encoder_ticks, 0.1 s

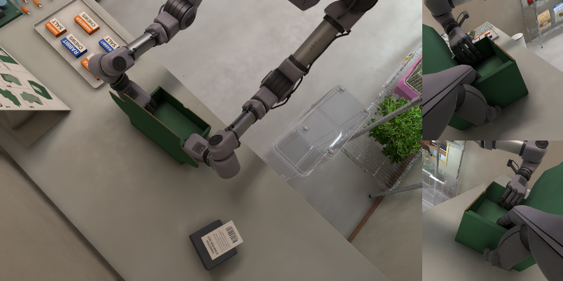R joints 42 -1 62 45 -105 -72, 568 -125 886, -16 13 -98, 4 99 12, 14, tips 16 35 122, 22 64 125, 5 64 125, -12 65 121, -32 68 109. L joints 39 -4 63 42 -102 -75, 566 108 868, -12 -11 -99, -3 99 -10, 4, tips 16 -38 123, 21 -56 125, 5 -57 125, -12 -57 122, -31 -59 109. Torso joints 477. Base. Camera 874 239 1961, -31 -9 -95, -62 77 13
2522,2032,2751,2563,851,1225,14,16,35,122,22,64,125,5,64,125,-12,65,121,-32,68,109,2495,2004,2767,2520,884,1200,4,16,-38,123,21,-56,125,5,-57,125,-12,-57,122,-31,-59,109,477,0,0,2048

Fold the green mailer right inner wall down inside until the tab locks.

2454,2044,2931,2606,846,1285,40,15,19,124,23,76,125,5,75,125,-13,76,121,-34,78,109,2486,2004,2769,2518,890,1202,0,23,-63,112,20,-47,122,5,-49,121,-11,-49,118,-31,-58,109,477,0,0,2048
